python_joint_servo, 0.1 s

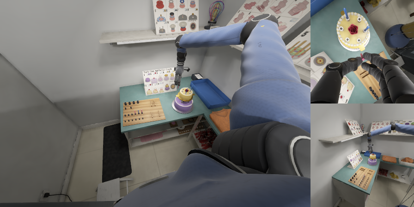R joints 111 58 -130 81 -77 19 -18, 749 -633 310, -14 5 -99, -61 78 12, 0, tips 0 -10 176, 15 11 178, -15 8 177. Torso joints 914. Base. Camera 128 -48 910, 60 -32 -73, -48 -88 0
arm.servo_j([1.945, 1.005, -2.265, 1.408, -1.347, 0.339, -0.323])
arm.gripper.move(0.000)
arm.move_thumb(0.000, -0.010, 0.176)
arm.move_index(0.015, 0.011, 0.178)
arm.move_middle(-0.015, 0.008, 0.177)
torso.move(0.914)
base.move(0.000, 0.000, 0.000)

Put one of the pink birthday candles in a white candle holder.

arm.servo_j([1.974, 1.031, -2.317, 1.332, -1.364, 0.354, -0.448])
arm.move_thumb(0.000, -0.007, 0.175)
arm.move_index(0.015, 0.007, 0.177)
arm.move_middle(-0.015, 0.009, 0.177)
